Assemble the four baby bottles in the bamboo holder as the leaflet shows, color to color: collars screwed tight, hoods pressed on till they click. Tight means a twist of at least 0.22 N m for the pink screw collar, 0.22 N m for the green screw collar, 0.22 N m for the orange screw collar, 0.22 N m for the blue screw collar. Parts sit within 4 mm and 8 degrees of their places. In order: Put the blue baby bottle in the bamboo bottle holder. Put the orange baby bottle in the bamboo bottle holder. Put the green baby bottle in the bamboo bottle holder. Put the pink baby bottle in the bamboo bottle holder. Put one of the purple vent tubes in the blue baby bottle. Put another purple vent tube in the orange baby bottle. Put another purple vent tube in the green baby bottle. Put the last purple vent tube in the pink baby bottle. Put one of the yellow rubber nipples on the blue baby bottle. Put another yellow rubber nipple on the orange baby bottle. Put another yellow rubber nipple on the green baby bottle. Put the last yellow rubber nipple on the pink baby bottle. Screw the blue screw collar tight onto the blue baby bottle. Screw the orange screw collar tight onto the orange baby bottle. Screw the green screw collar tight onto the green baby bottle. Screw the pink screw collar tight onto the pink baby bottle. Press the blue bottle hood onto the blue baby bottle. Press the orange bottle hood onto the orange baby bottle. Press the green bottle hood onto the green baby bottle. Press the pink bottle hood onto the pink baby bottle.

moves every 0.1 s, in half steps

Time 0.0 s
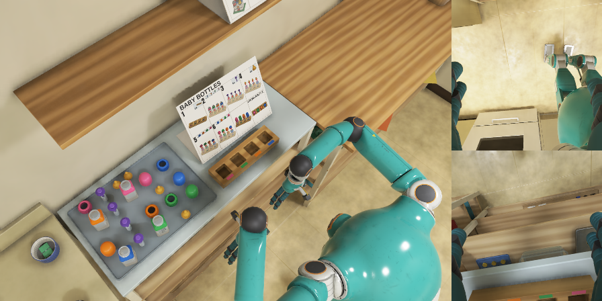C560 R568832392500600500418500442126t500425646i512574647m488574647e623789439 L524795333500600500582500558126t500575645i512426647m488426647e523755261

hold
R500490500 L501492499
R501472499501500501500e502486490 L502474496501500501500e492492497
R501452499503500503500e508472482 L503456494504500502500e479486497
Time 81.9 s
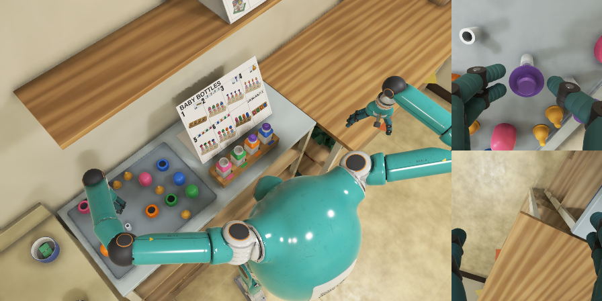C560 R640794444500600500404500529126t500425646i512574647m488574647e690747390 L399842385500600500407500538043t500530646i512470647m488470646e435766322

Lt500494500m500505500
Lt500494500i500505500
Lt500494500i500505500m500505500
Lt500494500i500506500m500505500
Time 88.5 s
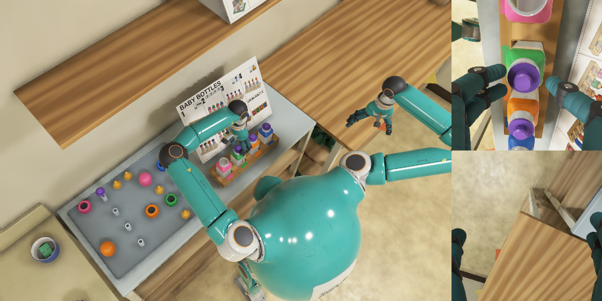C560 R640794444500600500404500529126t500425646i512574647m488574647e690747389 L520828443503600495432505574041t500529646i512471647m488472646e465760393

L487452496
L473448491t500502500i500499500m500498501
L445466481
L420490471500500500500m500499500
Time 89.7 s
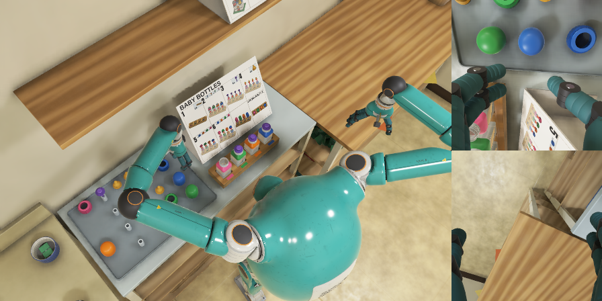C560 R640794444500600500404500529126t500425646i512574647m488574647e690747390 L460823423503600498432504573043t500531646i512470647m488470647e439759353

L381512459501500502500
L383512459502500504500e488504445
L383512459e492502453
L383512459e494506462
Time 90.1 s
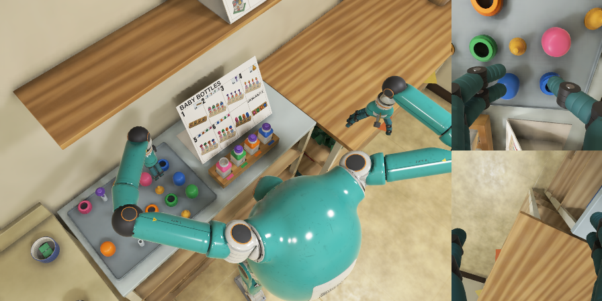C560 R640794444500600500404500529126t500425646i512574647m488574647e690747389 L434826414502600498432503574043t500531646i512470647m488470647e436761341

L382512457501500502500
L380512458
L382514457502500504500
L385512459
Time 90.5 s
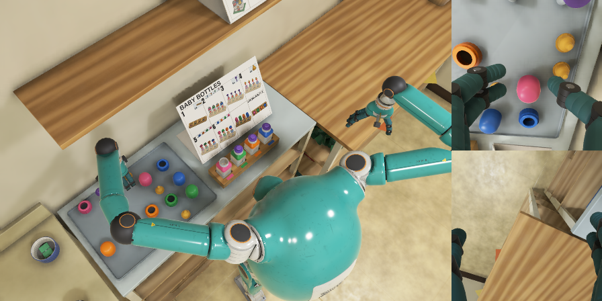C560 R640794444500600500404500529126t500425646i512574647m488574647e690747389 L407829405501600499432501574043t500531646i512470647m488470647e435764336

L394512464
L413514470501500502500
L438516480
L462516488
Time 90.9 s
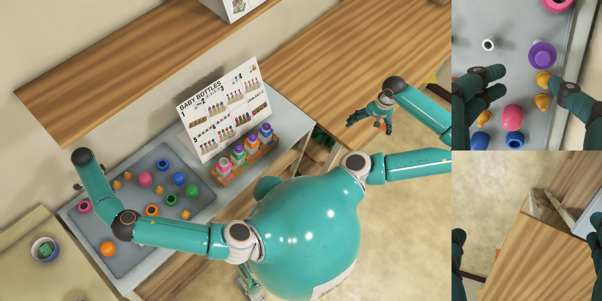C560 R640794444500600500404500529126t500425646i512574647m488574647e690747389 L390832400501600500432501574043t500531646i512470647m488470647e435768340

L484512495501500502500
hold
hold
hold
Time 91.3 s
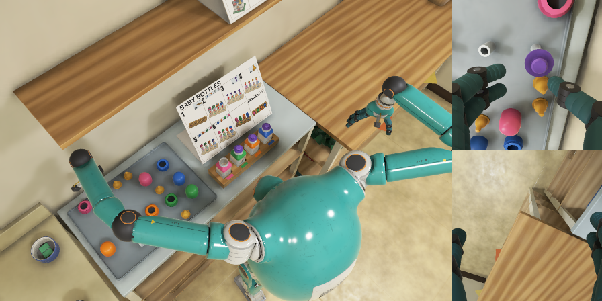C560 R640794444500600500404500529126t500425646i512574647m488574647e690747389 L389833399500600500432500574043t500531646i512470647m488470647e435769340

L487506505
L475516508
L481530507
L488538504
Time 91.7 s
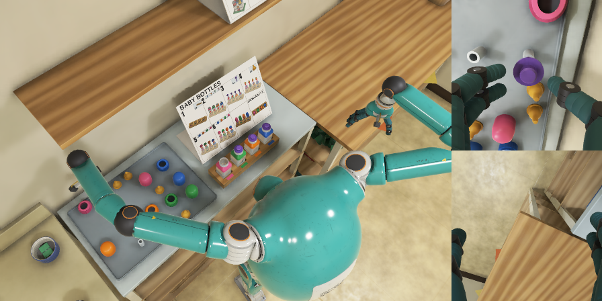C560 R640794444500600500404500529126t500425646i512574647m488574647e690747390 L385836401500600500432500574043t500531646i512470647m488470647e435772345

L496534500
L500524500
L500512500
hold
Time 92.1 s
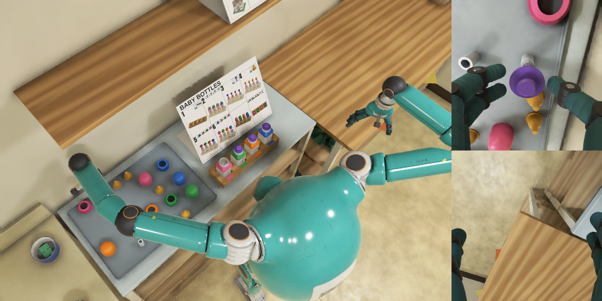C560 R640794444500600500404500529126t500425646i512574647m488574647e690747389 L385842401500600500432500574043t500531646i512470647m488470647e435775346

hold
Lt500495500i500505500m500504500
Lt500494500i500506500m500505500
hold
Lt500494500i500506500m500505500
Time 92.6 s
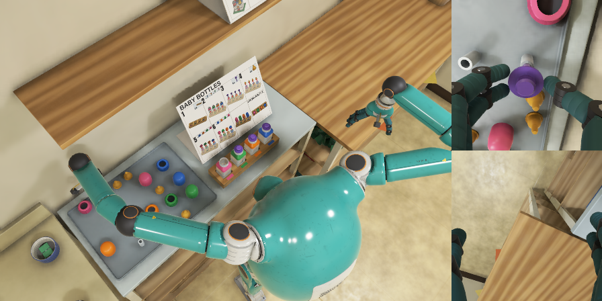C560 R640794444500600500404500529126t500425646i512574647m488574647e690747389 L385842401500600500432500574035t500527646i512474647m488474646e435775346

Lt500494500i500506500m500505500
Lt500499500i500501500m500505500
Lt500497499i500503499m500501500
Lt500495498i500504498m500501499
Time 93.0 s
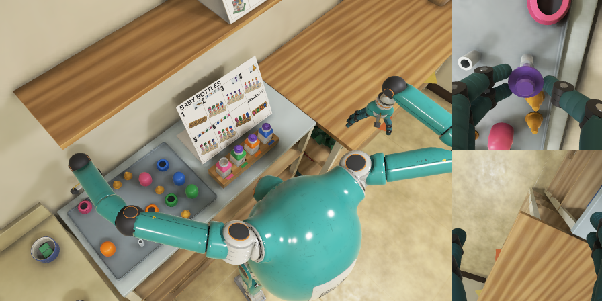C560 R640794444500600500404500529126t500425646i512574647m488574647e690747390 L385842401500600500432500574031t500525646i512476647m488477647e435775346

hold
Li500504499m500502499
Lt500495499m500503500
L500496500
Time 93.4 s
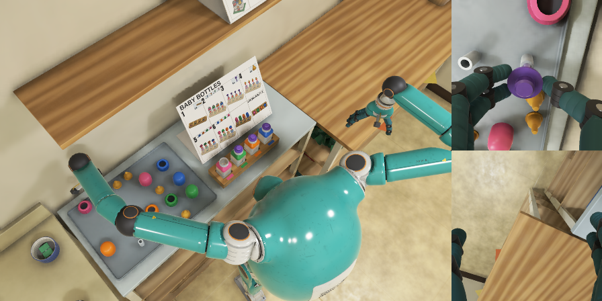C560 R640794444500600500404500529126t500425646i512574647m488574647e690747390 L385842401500600500432500574029t500523646i512477647m488477646e435775346

L500482500
L503462501
L508440503
L518428504
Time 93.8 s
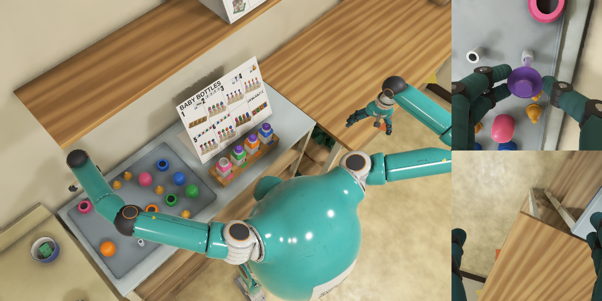C560 R640794444500600500404500529126t500425646i512574647m488574647e690747389 L385834401500600500432500574029t500523646i512476647m488477647e435771345

L546440511
L577460519e502462463
L601472527e503464465
L616474531
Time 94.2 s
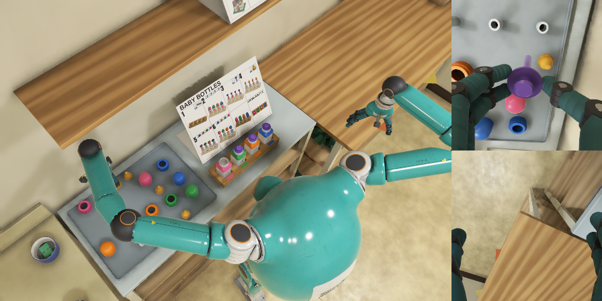C560 R640794444500600500404500529126t500425646i512574647m488574647e690747390 L401824405499600500432499574029t500523646i512476647m488477647e436763337

L623476530
L623474530499500498500
L624474532
L624474533
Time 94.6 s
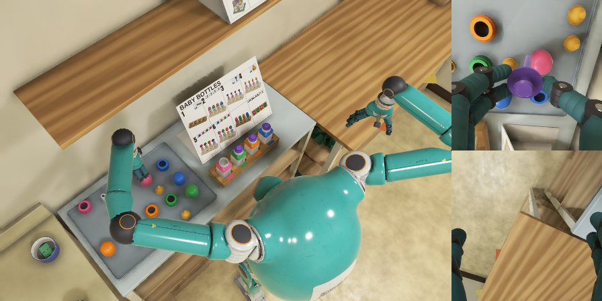C560 R640794444500600500404500529126t500425646i512574647m488574647e690747389 L428818410499600500432499573029t500523646i512476647m488477647e436758336

L622476533
L626476532e510478538
L625476531
L625474531
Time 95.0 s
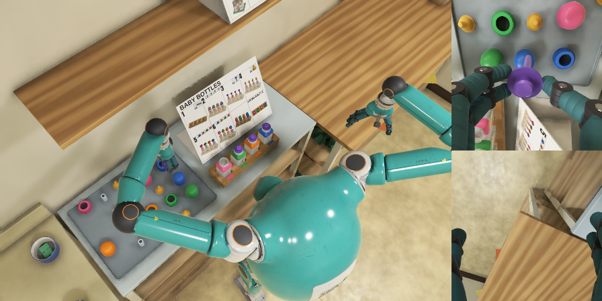C560 R640794444500600500404500529126t500425646i512574647m488574647e690747389 L456813417499600500432499573029t500523646i512476647m488477647e438754343

L624476532
L624476532
L624476532499502498500e533474575
L623478530
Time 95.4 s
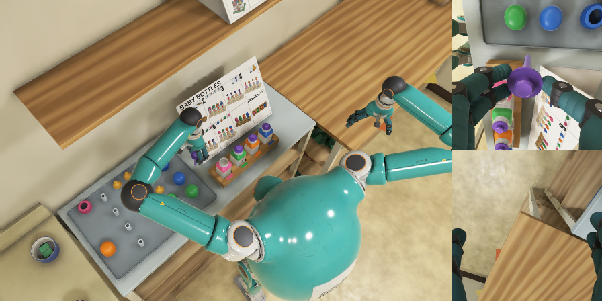C560 R640794444500600500404501529126t500425646i512574647m488574647e690747390 L483808423499600500432500574029t500523646i512476647m488477647e444750358

L614486530
L595500524
L564512517
L536520509
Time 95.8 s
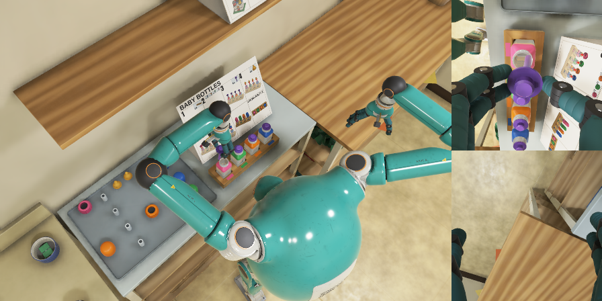C560 R640794444500600500404500529126t500425646i512574647m488574647e690747390 L504807428499600500433500574029t500523646i512476647m488477647e452747373

L515516504
hold
hold
hold
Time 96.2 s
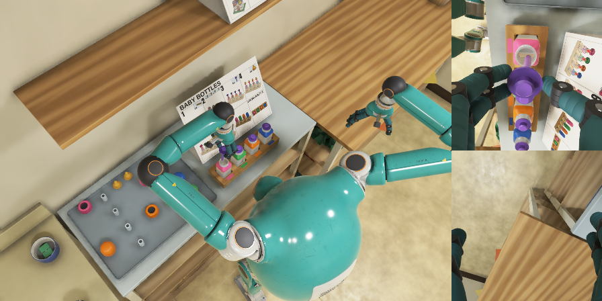C560 R640794444500600500404500529126t500425646i512574647m488574647e690747389 L505809428500600500433500574029t500523646i512476647m488477647e453748374

L496498500499500489500
L494496501500500482500
L496498500500500487500
hold
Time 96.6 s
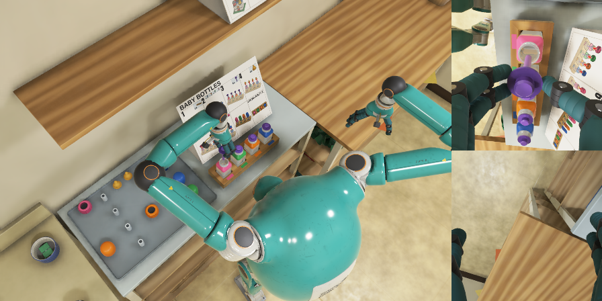C560 R640794444500600500404500529126t500425646i512574647m488574647e690747390 L505809428509600499433507574029t500523646i512476647m488477647e450750372

hold
hold
L500514500
L500530500
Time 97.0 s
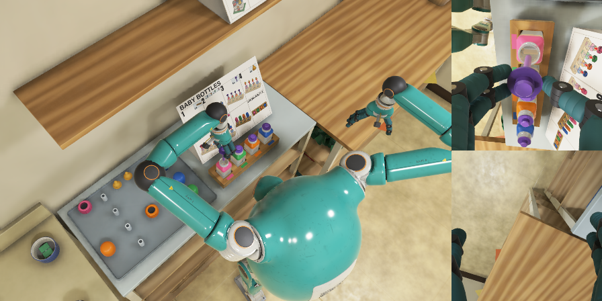C560 R640794444500600500404500529126t500425646i512574647m488574647e690747389 L505811428509600499433506574029t500523646i512476647m488477647e450751372

L500548500
L500562500
L500564500
L500558500
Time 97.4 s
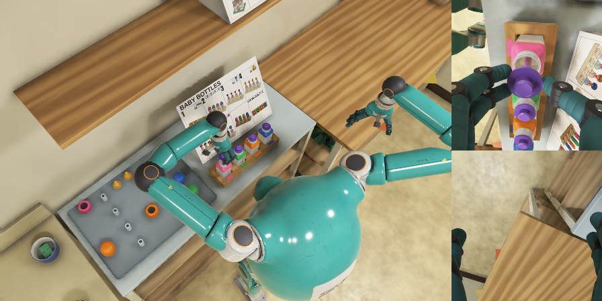C560 R640794444500600500404500529126t500425646i512574647m488574647e690747390 L505824428509600499433507574029t500523646i512476647m488477647e449757373

L500546500501500502500e499516507
L500536500e501510506
L500526500
L500518500
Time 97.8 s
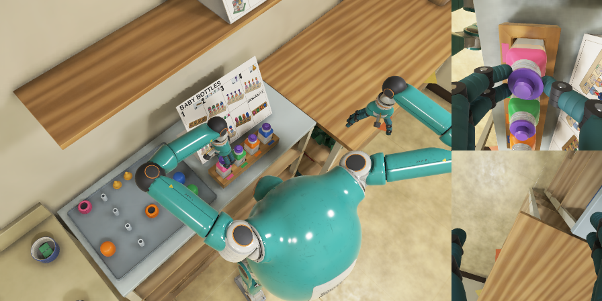C560 R640794444500600500404500529126t500425646i512574647m488574647e690747389 L505830428509600500433506574027t500522645i512477647m488477647e449760375

L498514501
L498512501
hold
hold
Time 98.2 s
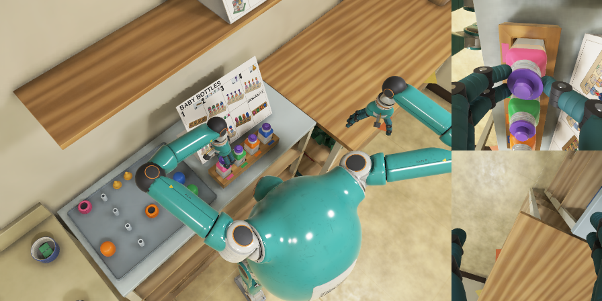C560 R640794444500600500404500529126t500425646i512574647m488574647e690747390 L505830428509600499433506574028t500522645i512477646m488477647e449760375

L498498501
L498482501
L500454500
L502430499t500498500i500503500m500504499
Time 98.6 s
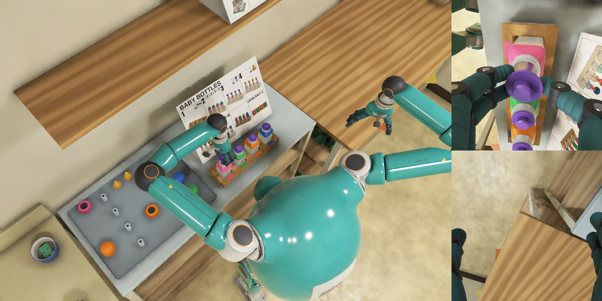C560 R640794444500600500404500529126t500425646i512574647m488574647e690747389 L505824428508600499433506574023t500520645i512480646m488479647e449758374

L500424500t500498499i500503499m500502499
L500430500t500498500
L500448500m500501500
L500468500499500498500t500498500
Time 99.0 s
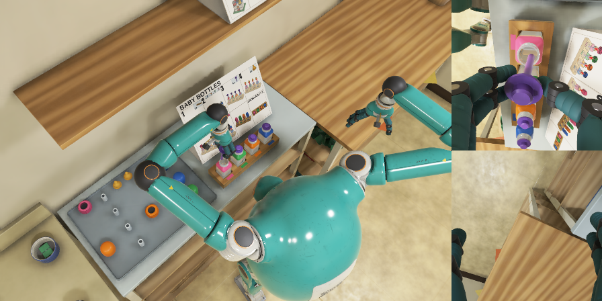C560 R640794444500600500404500529126t500425646i512574647m488574647e690747389 L505811428508600500433506574020t500518645i512482646m488480646e450751372

L499484498i500501500
Li500502500m500501500
hold
Lt500499500m500501500
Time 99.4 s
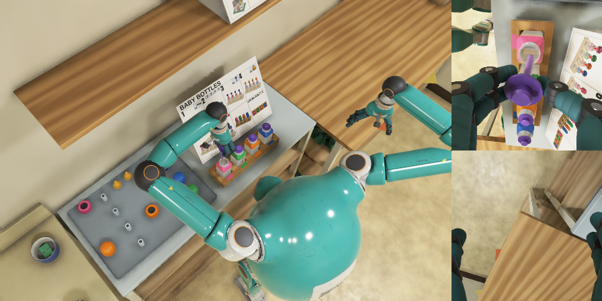C560 R640794444500600500404500529126t500425646i512574647m488574647e690747389 L505809428509600499433506574018t500517645i512483646m488481646e450750372

L501502502498500501500
L498500501489500496500t500498499i500501500m500501500
L497498499479502495500
L497498499475502495500m500501500
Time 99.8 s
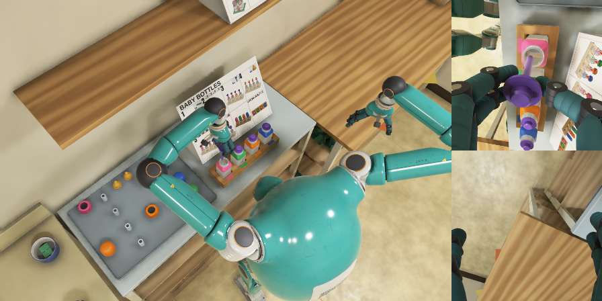C560 R640794444500600500404500529126t500425646i512574647m488574647e690747389 L505809428511599489434515573016t500516644i512483646m488482646e451751374

L498500501477500494500t500499500i500501500
L500500500487500496500
hold
Li500501500m500501500
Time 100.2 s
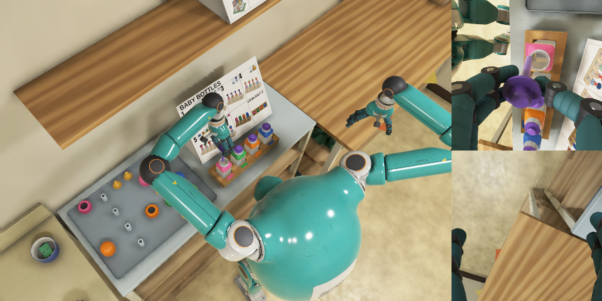C560 R640794444500600500404500529126t500425646i512574647m488574647e690747389 L505809428513597481434523572015t500515644i512484646m488483646e453753377

hold
L500502500i500501500
L498504501504500500500t500499500
L498508501511500499500i500501500
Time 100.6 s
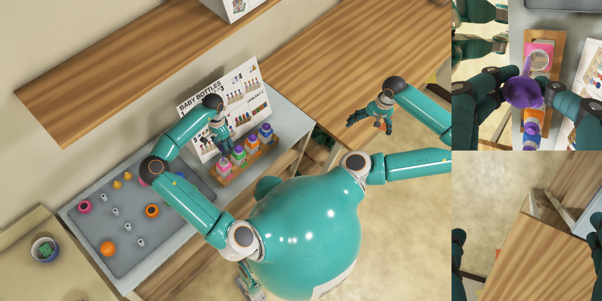C560 R640794444500600500404500529126t500425646i512574647m488574647e690747389 L505809428513598482434522572014t500515644i512484646m488483646e453753377

L498514501516500496500
L498522501518500495500i500501500m500501500
L498532501519500497500e480508474
L498540501517500498500t500499500i500501500
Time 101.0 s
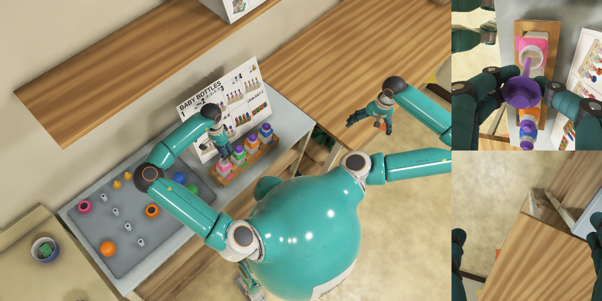C560 R640794444500600500404500529126t500425646i512574647m488574647e690747389 L504815428516599496435513575013t500515644i512485646m488484646e449754372

L497544499511500499500
L499540498506498499500i500501500
L500530500504498498500m500501500
L500520500504500498500t500499500i500501500
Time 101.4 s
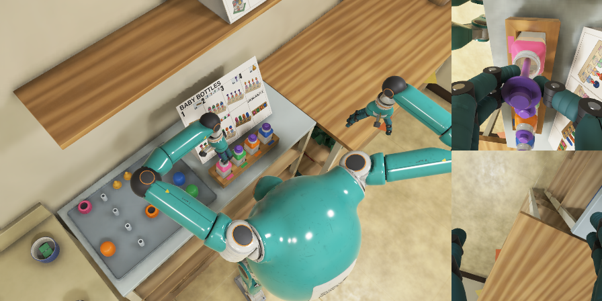C560 R640794444500600500404500529126t500425646i512574647m488574647e690747389 L504822428517599501435511575012t500514644i512485646m488484646e446758370

L500510500
Li500501500
L500500500i500502500m500501500
Lt500499500
